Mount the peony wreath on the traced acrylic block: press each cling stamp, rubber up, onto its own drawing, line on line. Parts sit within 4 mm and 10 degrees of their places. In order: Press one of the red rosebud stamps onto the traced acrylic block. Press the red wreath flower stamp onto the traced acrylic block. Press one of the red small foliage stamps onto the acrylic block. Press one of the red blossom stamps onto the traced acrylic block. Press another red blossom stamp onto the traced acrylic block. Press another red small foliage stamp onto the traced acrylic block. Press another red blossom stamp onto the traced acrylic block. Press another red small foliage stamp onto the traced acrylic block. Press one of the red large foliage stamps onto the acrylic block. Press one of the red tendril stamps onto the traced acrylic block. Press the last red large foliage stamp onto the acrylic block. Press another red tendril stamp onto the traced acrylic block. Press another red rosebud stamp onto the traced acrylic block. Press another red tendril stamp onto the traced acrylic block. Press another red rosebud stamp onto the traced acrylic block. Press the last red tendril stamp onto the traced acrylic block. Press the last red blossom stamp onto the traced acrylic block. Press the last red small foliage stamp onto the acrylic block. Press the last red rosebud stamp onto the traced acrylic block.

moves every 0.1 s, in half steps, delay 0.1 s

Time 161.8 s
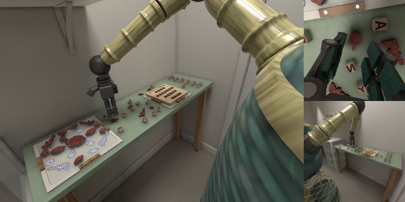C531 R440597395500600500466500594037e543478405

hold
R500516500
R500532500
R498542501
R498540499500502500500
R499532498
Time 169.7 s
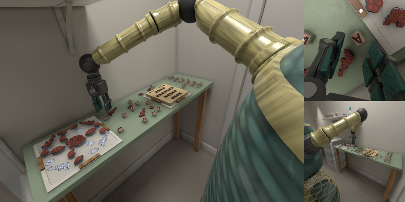C531 R429596405500600500402500520041e541496414

R509504539500506500500e513506509
R507500523500506500500e508504506
R503500510
R501500502
hold
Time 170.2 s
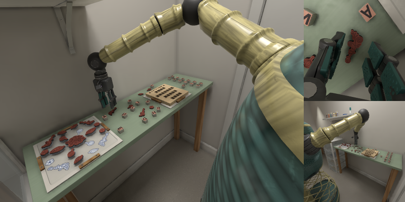C531 R431597413500600500403500524041e543497416

hold
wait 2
R498516501
R498532501
R498542501
R500540500
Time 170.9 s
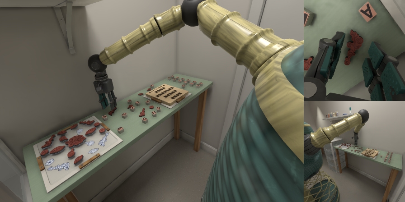C531 R430602413500600500403500524041e541500416

R501532498
R499524498
R500514500
R500508500e501508504
Re503506503
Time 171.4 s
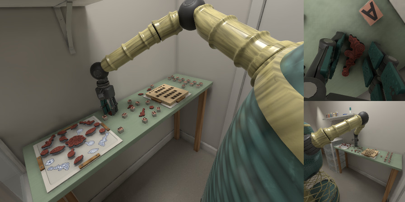C531 R430609413500600500403500524041e540502417

hold
hold
R499498498500498500460
hold
R500500500
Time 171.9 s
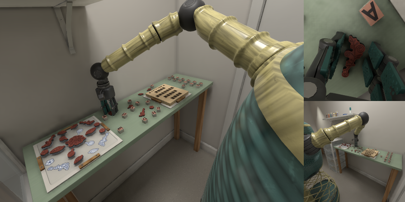C531 R430609413500600500403500524037e540503417

hold
hold
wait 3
R500486500
R500470500
R501456496
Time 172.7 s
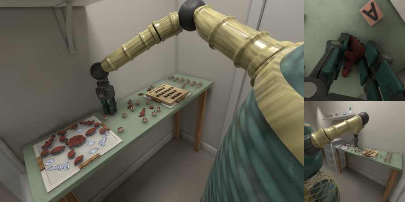C531 R430607413500600500403500524028e540501416

R501452489e511478495
R503456474500496500500e511480495
R505466453498494501500e509478493
R508478431498494501500e504478491
R511486414498492501500e497478488
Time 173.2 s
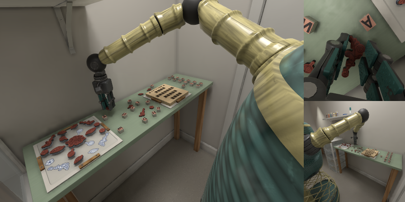C531 R431596406499600499402500521028e543495414

R513494401498490499500e494478487
R512494395498490499500e489478484
R513498392498492499500e485480483
R513502392496492501500e481482483
R513506399496490501500e479486483
